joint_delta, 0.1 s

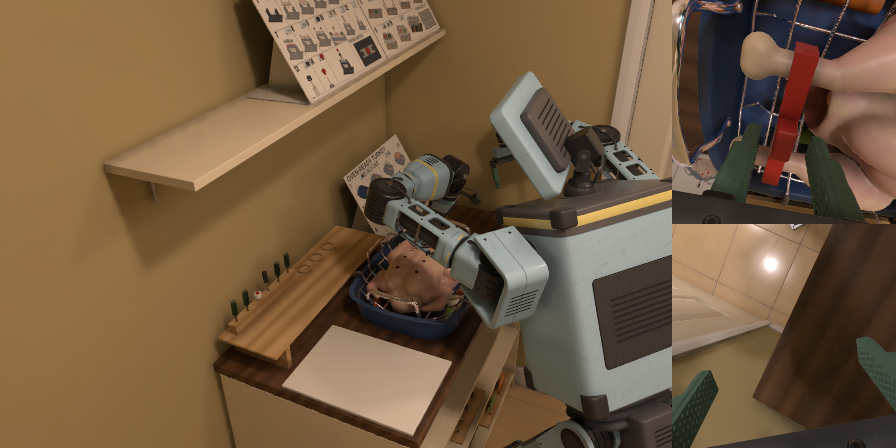R joints 128 17 -101 50 -72 110 -133, 593 -204 226, -27 -10 -96, 21 96 -16, 110. L joints 129 27 -101 100 -88 88 -70, 516 128 171, 15 13 -98, -63 78 1, 36. Torso joints 432. Base. Camera -855 936 1097, 82 -29 -49, -36 -93 -7

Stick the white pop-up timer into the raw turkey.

R500500500500500500501500 L520520513502519522487500 B500500500
